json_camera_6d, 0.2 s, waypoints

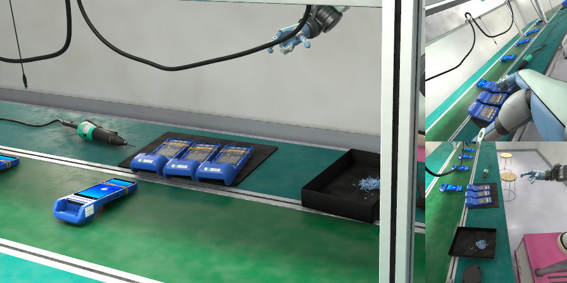R 211 -263 1958, -8 61 -79, -99 5 14, 81, tips 13 -11 103, 20 89 104, 5 90 105, -8 34 56, -18 33 50. Camera 1496, -8 -92 -38
{"arm": {"position": [0.211, -0.263, 1.958], "rotation": [-0.129, -0.788, -0.602, -0.989, 0.055, 0.140], "gripper": 0.081, "thumb": [0.013, -0.011, 0.103], "index": [0.020, 0.089, 0.104], "middle": [0.005, 0.090, 0.105], "ring": [-0.008, 0.034, 0.056], "little": [-0.018, 0.033, 0.050]}}

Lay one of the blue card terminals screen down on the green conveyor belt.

{"arm": {"position": [0.190, -0.240, 1.950], "rotation": [-0.161, -0.735, -0.658, -0.986, 0.085, 0.147], "gripper": 0.081, "thumb": [0.013, -0.010, 0.103], "index": [0.020, 0.089, 0.104], "middle": [0.005, 0.090, 0.105], "ring": [-0.008, 0.034, 0.056], "little": [-0.018, 0.033, 0.051]}}
